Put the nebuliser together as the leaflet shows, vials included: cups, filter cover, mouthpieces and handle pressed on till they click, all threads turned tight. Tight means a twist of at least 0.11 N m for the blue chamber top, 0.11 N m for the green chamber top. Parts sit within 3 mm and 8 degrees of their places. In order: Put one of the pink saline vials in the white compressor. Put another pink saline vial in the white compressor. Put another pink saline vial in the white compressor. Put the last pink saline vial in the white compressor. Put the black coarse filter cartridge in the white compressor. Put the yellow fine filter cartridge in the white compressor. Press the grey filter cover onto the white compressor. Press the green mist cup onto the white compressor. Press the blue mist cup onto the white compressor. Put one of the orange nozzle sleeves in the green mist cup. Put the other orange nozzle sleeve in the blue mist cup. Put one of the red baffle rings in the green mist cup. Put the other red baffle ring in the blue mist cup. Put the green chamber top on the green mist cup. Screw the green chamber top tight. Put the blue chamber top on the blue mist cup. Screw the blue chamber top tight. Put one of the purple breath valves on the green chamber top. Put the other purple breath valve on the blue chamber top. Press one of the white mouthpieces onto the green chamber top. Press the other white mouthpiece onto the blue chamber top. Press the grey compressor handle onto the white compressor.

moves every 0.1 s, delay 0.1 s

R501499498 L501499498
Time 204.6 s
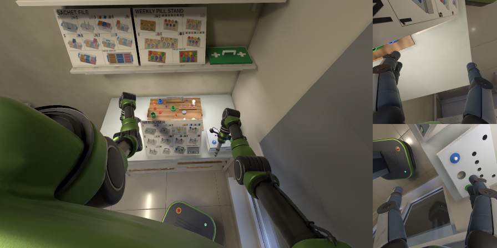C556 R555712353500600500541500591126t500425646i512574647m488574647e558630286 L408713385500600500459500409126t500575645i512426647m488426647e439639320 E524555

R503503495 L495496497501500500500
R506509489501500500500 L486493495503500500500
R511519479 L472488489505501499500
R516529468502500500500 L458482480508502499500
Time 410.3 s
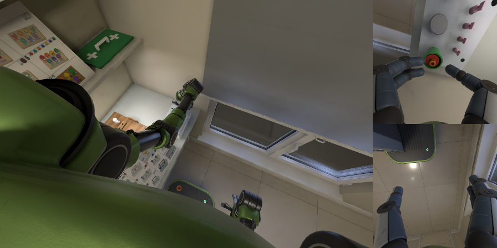C563 R562732237504599510542489590126t500425646i512574647m488574647e534642175 L493708394499600500403499522038t500528630i512473631m488474630e475644311 E525562

L442483497500497500500
L427494495500494500500
L419501493500492500500
L416506489500489500500
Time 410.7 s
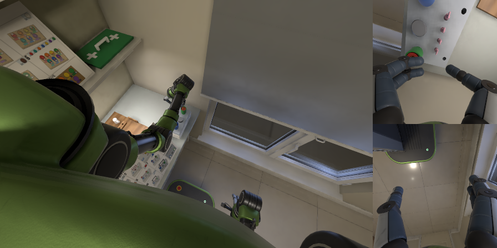C563 R562732237504599510542489590126t500425646i512574647m488574647e534642175 L475703393499600500402499519038t500528630i512473631m488473630e466648307 E525562

L415508486500487500500
L415509483500484501500
L416510480500483501500
L417510476500481501500
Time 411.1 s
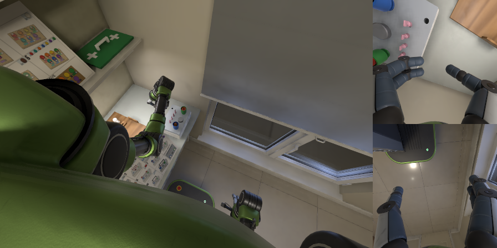C563 R563732237504599510542489590126t500425646i512574647m488574647e534642175 L448706389500600500400500504038t500528630i512473631m488473630e458650302 E525562

L418510473500481501500
L419510469500481501500
L420510466500481501500
L422510462500481500500
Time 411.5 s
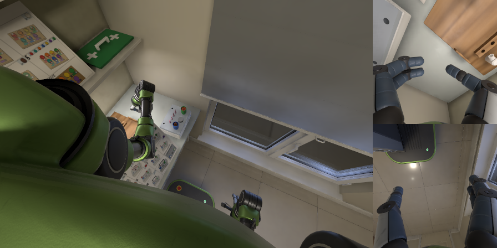C563 R563732237504599510542489590126t500425646i512574647m488574647e535642175 L422709381499600500401499483038t500528630i512473631m488473630e450652298 E525562

L424509458500480500500
L427510454500480501500
L429510451500480501500
L431510448500481501500
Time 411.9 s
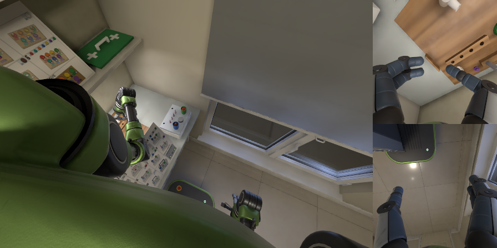C563 R563732237505599510542489590126t500425646i512574647m488574647e535642175 L397713368500600500408500462038t500528630i512473631m488473630e444652294 E525562

L433509445500481501500
L436509442500481501500
L439509439500481501500
L442509436500481501500
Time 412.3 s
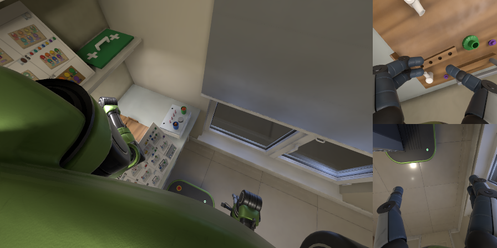C563 R563732237505599510542489590126t500425646i512574647m488574647e535642175 L375716351500600500418500443038t500528630i512473631m488473630e439652290 E525562

L444509434500481501500
L447509432500482501500
L450508430500484500500
L453508428499487500500
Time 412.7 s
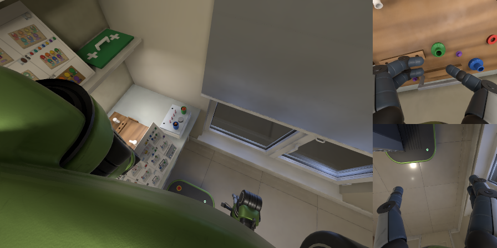C563 R563732237505599510542489590126t500425646i512574647m488574647e535642175 L357719330500600501432500427038t500528630i512473631m488473630e433652286 E525562

L456508428499489501500
L461509431499492501500
L467510438500495501500
L475515451500497501500
